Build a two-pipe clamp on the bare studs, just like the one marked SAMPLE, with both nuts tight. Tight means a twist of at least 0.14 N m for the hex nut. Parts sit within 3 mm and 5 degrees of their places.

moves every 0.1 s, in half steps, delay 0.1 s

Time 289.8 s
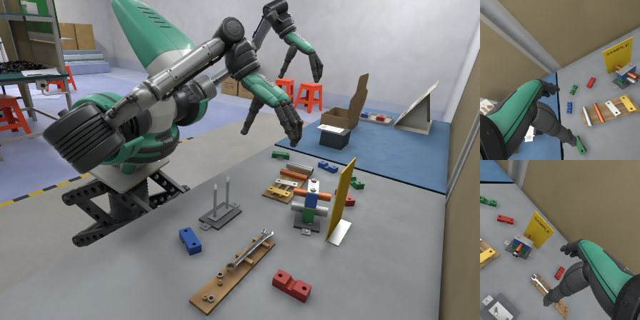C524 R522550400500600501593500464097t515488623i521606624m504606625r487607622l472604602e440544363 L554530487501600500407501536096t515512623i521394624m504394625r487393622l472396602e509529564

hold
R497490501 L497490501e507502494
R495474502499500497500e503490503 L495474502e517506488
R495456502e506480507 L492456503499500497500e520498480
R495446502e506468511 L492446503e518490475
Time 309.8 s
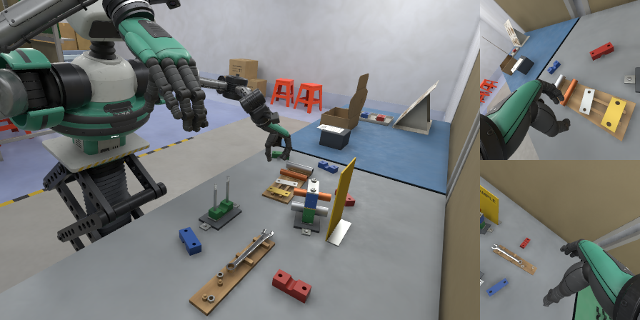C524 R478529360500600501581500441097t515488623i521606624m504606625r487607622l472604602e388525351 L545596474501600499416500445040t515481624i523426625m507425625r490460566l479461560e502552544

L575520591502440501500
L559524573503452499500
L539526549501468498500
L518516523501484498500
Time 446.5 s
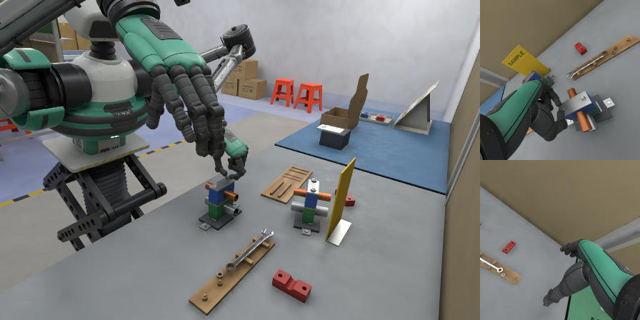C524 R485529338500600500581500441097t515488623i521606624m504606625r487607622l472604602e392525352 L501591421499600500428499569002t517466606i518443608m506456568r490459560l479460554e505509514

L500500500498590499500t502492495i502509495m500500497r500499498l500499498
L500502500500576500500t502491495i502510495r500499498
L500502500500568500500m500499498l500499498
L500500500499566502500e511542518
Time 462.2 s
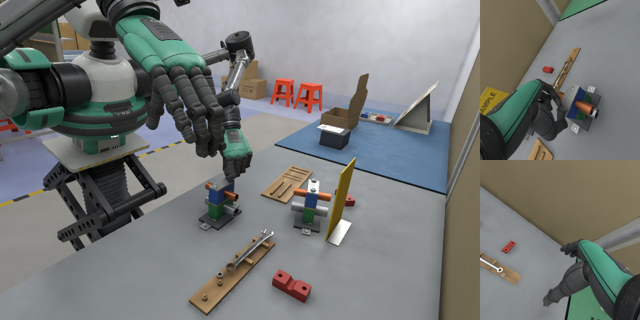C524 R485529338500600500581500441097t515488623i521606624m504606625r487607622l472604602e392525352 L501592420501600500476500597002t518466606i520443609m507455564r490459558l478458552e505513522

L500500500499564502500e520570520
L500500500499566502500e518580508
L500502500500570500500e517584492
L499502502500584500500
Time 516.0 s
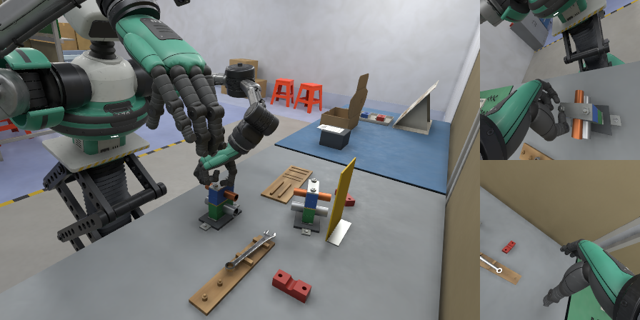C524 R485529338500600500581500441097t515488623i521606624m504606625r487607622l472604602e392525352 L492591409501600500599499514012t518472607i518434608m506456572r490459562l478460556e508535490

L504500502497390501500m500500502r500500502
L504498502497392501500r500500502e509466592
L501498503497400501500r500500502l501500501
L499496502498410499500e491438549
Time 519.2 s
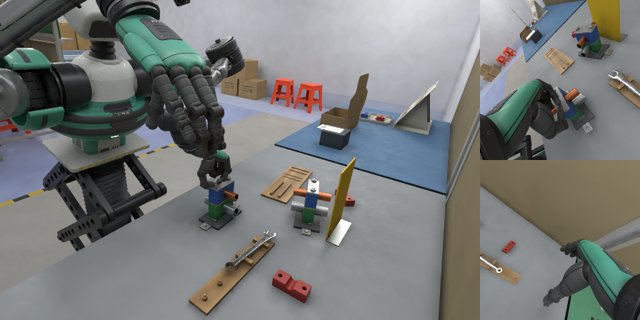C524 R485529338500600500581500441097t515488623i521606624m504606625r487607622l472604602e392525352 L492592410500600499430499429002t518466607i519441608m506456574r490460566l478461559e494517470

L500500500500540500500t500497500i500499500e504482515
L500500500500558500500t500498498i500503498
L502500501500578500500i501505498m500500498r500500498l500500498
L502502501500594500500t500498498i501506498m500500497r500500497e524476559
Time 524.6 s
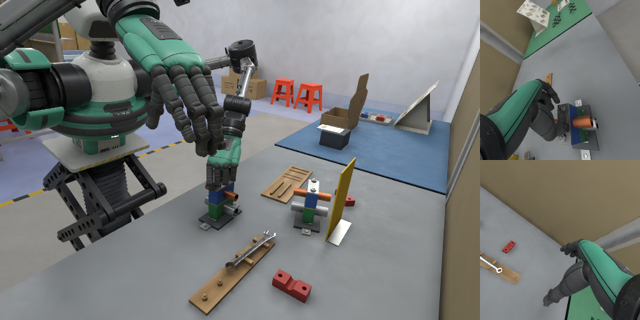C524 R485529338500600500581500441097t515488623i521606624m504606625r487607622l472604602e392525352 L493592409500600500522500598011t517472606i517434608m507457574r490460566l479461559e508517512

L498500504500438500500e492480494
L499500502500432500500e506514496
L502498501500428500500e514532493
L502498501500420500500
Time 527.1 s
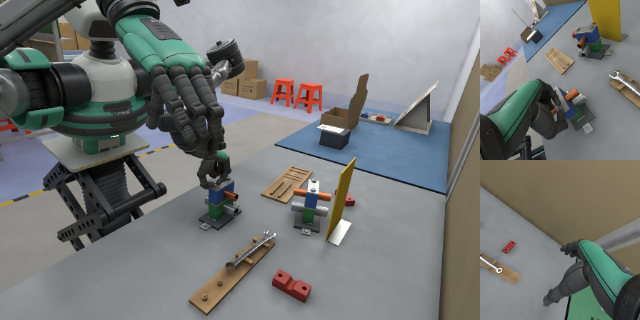C524 R485529338500600500581500441097t515488623i521606624m504606625r487607622l472604602e392525352 L492592410500600499429499429002t517466607i518441609m507457574r490460566l479461559e495518470

L502500501500550500500t500499498i501504497m500499498r500499498l500499498
L502500501500570500500t500498498i501506497m500500497r500500497e515476535
L502500501500586500500t500497499i501505498m500500497r500500497l501499498
L502500501500600500500t500496499i501506498m500500497r500500497l501499498e523472565
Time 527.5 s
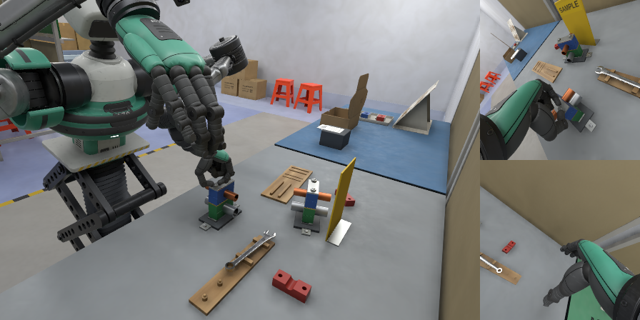C524 R485529338500600500581500441097t515488623i521606624m504606625r487607622l472604602e392525352 L492592410500600499410499457003t518467606i518441608m507456572r490460564l478461558e497515474

L503500499500608500500t500496498m500500497l500500498
L503500499500610500500t500495498i501507497m500500497r500499498l500500498e528490588
L501500498500610500500t500494497i501508496r500499498l500500498
L500500500500610500500t500493497m500499498r500499498l500499498e524508597
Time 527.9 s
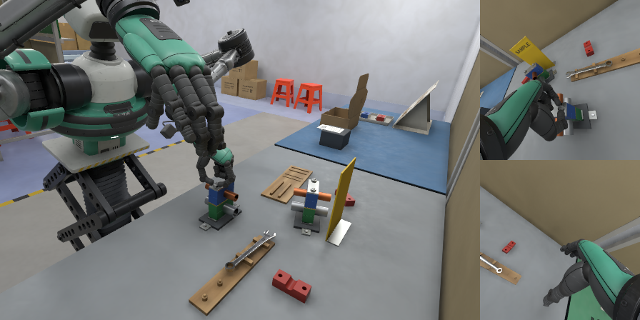C524 R485529338500600500581500441097t515488623i521606624m504606625r487607622l472604602e392525352 L493592410500600500410500544002t518467606i518442608m507457568r490459561l479460555e504511496

L500500500500608500500t501492496i502509495m500499498r500499498l500499498
L500500500500600500500e509508568
L500502500499582502500t501491496i502511494m500500498r499499498l500499498e500496539
L500502500499570502500
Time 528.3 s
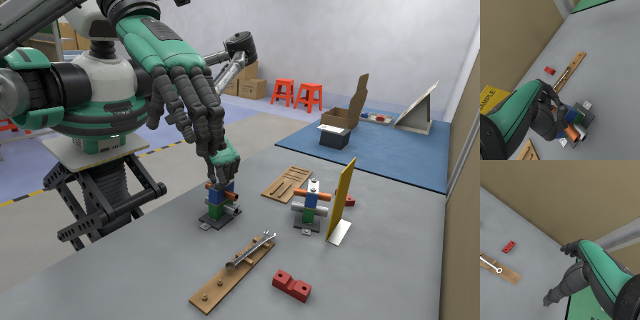C524 R485529338500600500581500441097t515488623i521606624m504606625r487607622l472604602e392525352 L493592410500600500467500594003t518466606i518441609m507456566r490458559l478459553e506512510

L500500500500566500500
L500500500500564500500m500499498r500499498e521558516
L500502500499564502500e524586515
L500502500499566502500e520594505
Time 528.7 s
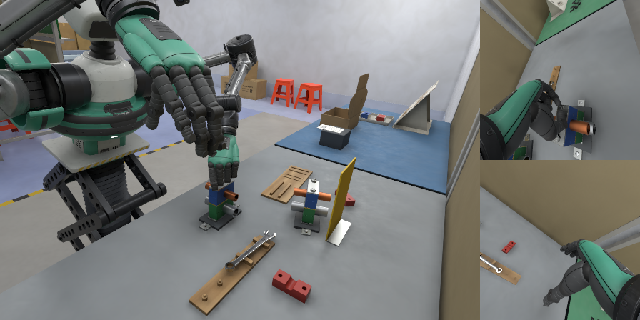C524 R485529338500600500581500441097t515488623i521606624m504606625r487607622l472604602e392525352 L493592409501600500510500600003t517466607i518442609m507455564r490457557l478458551e508518513

L500502500500576500500e514598484
L500502500501592498500
L500502500502606501500
L498502499502612501500
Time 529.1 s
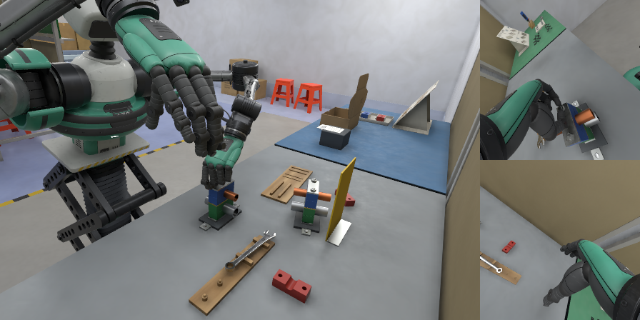C524 R485529338500600500581500441097t515488623i521606624m504606625r487607622l472604602e392525352 L492592409501600499570500571003t518466607i518441609m507455563r490457556l478458551e511539505

L497502501500612500500
L497504501500612500500e474504398
L497504501502614501500e465486394
L499502502503614499500
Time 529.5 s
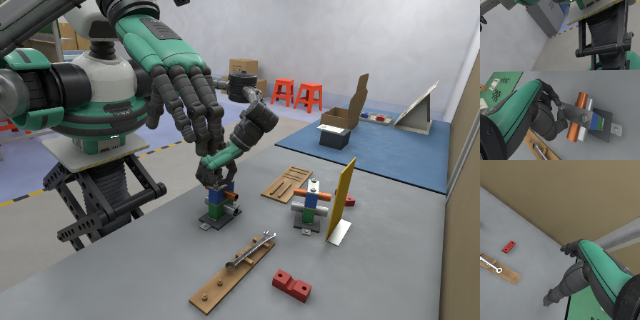C524 R485529338500600500581500441097t515488623i521606624m504606625r487607622l472604602e392525352 L492592409500600498600500495003t518466606i518442609m507455563r490457556l478458551e506540484

L499502502501612498500e456490412
L499502502501612498500e456474427
L498502504502604496500e464468444
L499502502502586496500
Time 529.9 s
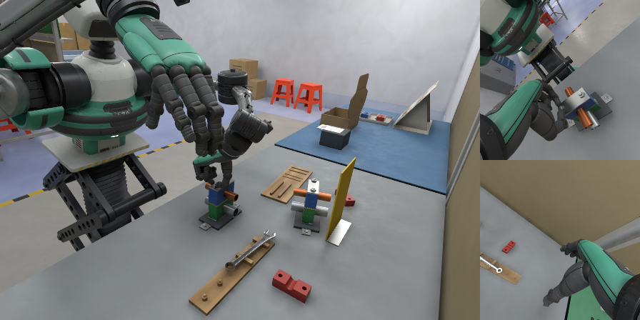C524 R485529338500600500581500441097t515488623i521606624m504606625r487607622l472604602e392525352 L491592409499600498570499429003t518466606i518442609m507455563r490457556l478458551e499538471

L499502502503558499500e484482477
L500502500503528499500
hold
hold
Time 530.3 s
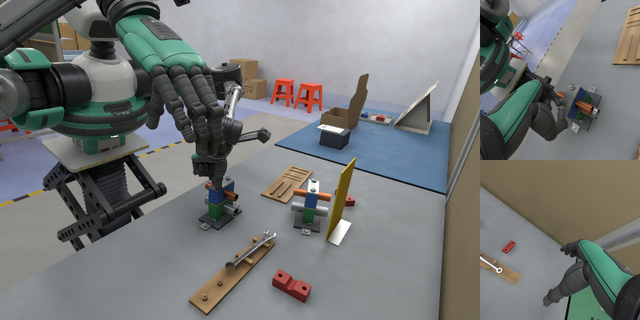C524 R485529338500600500581500441097t515488623i521606624m504606625r487607622l472604602e392525352 L491592410499600499531499405003t518467606i518442609m507455563r490457556l478458551e496534466

L500502500501498498500t500493497i502508496
L500502500501494498500t500498499i501503499
L501502498501484498500t500501500i500499500
L501502498501472498500
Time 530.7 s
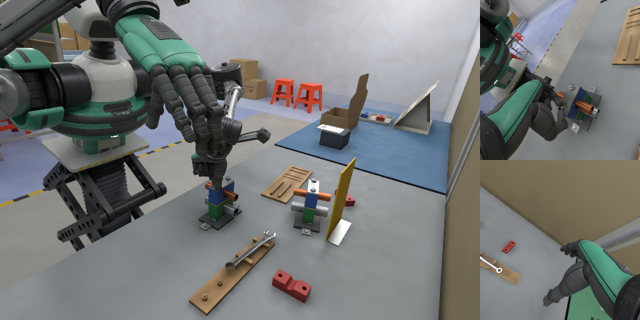C524 R485529338500600500581500441097t515488623i521606624m504606625r487607622l472604602e392525352 L491592409499600499534499406003t518467606i519442609m507455563r490457556l478458551e496534466

L501502498501450498500t500503500i499498500
L503500499501426498500t500503501i499497500e519506526
L503498499500404500500t500505500i499493499m500501502r500501501l500501501
L503496499500390500500t499502500m500501505r500500503l500500503e541504569
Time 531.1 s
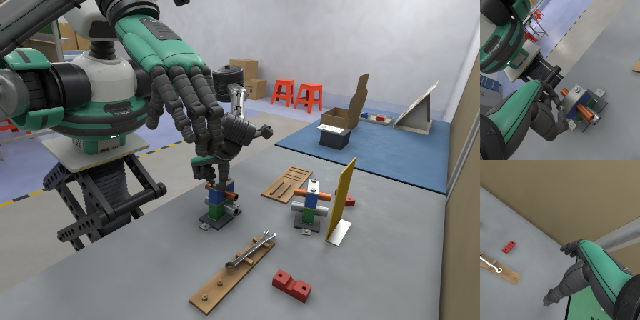C524 R485529338500600500581500441097t515488623i521606624m504606625r487607622l472604602e392525352 L491593409500600499571499430008t518470607i518439609m507455563r490457556l478458551e500536472

L504498500500384500500i500497500m500500506r500501504l501502505
L504498500500384500500m500500506r500503504l501501503e542498602
L504496502499384502500m499500506r500502505l501502504e535488606
L504496502500382500500m499501505r500500504
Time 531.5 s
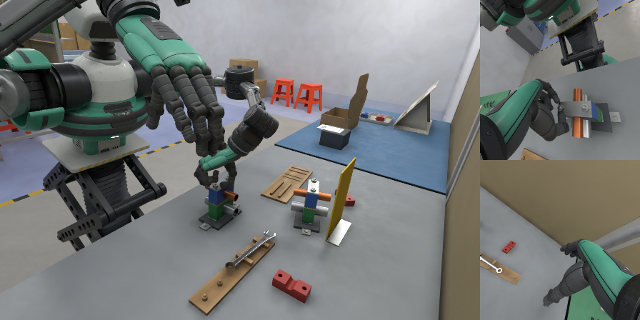C524 R485529338500600500581500441097t515488623i521606624m504606625r487607622l472604602e392525352 L492592409501600500600499508011t517471606i518434608m507456570r490460561l478460556e509535492

L502498501500382500500m500501503r500499503e517474604
L501498503498386499500r500500502l500500502
L501498503497402501500e497448569
L499498502497418501500r500501501
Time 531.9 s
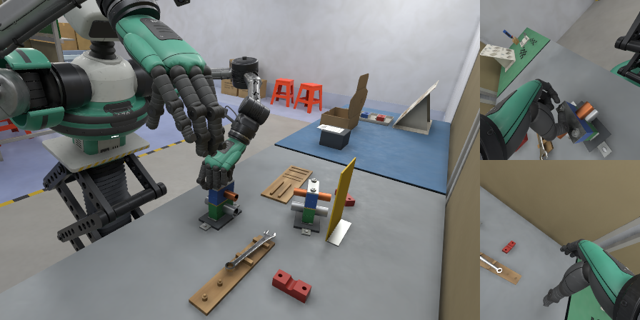C524 R485529338500600500581500441097t515488623i521606624m504606625r487607622l472604602e392525352 L493592409501600500559500581011t517471606i518434608m506457574r490459565l479461559e510528510

Re500500500 L501498503498424499500e483424519
L499498502498430499500r500500501
L499498502500436500500
L499500502502438501500e489468491
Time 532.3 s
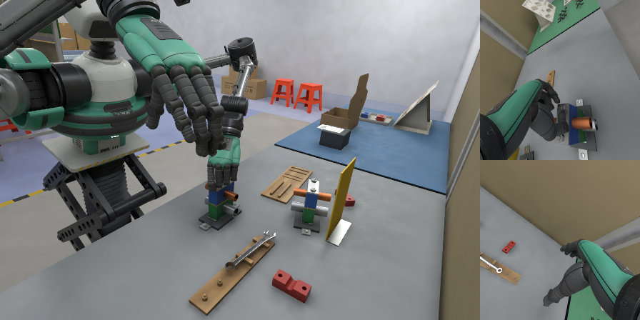C524 R485529338500600500581500441097t515488623i521606624m504606625r487607622l472604602e392525352 L493592409501600499514501599011t517471606i518434608m506457574r490460566l478461560e507515512

L501500503502436501500e505514498
L502500501500420500500e516542490
L502498501498404499500
L500494500498394499500
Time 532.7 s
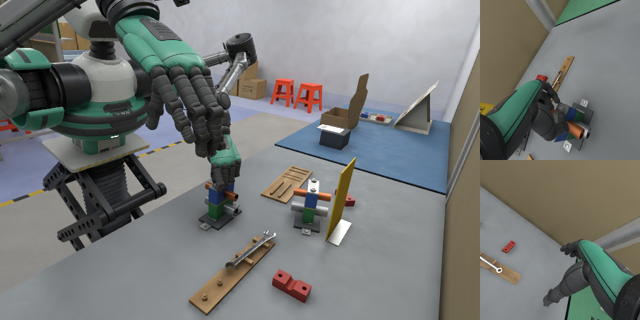C524 R485529338500600500581500441097t515488623i521606624m504606625r487607622l472604602e392525352 L493592410499600500455500589011t517471606i518434608m506457574r490460566l478461560e508516508

L496498500500390500500e485492408
L496500498501400498500
L496500500503420499500
L497500503502452501500
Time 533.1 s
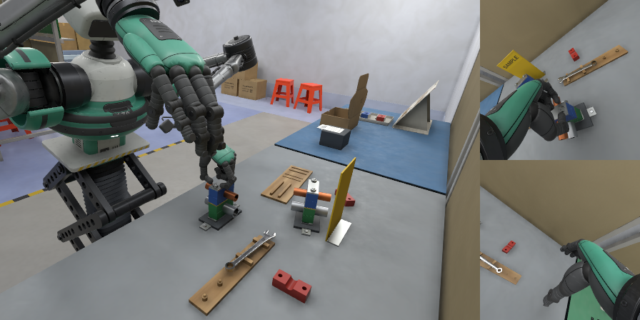C524 R485529338500600500581500441097t515488623i521606624m504606625r487607622l472604602e392525352 L493592410500600498406500535011t517471606i518434608m506457574r490460566l478461560e505516491

L499500502502480501500
hold
hold
L497500501501502498500t500498500i500502500
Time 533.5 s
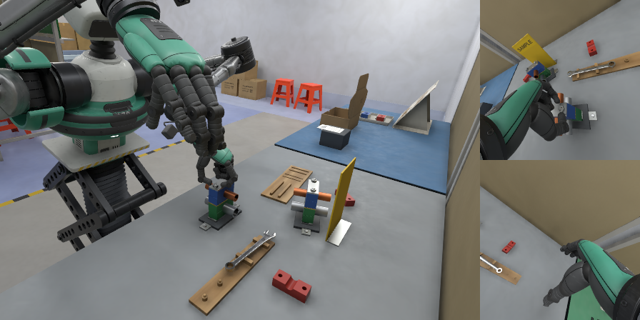C524 R485529338500600500581500441097t515488623i521606624m504606625r487607622l472604602e392525352 L492592410499600499402500520011t517471606i518434608m506457574r490460566l478461560e504516489

L497500501501504498500t500495500i500506500
hold
L500500500500506500500i501506500
L500500500500514500500i501506500e502494510
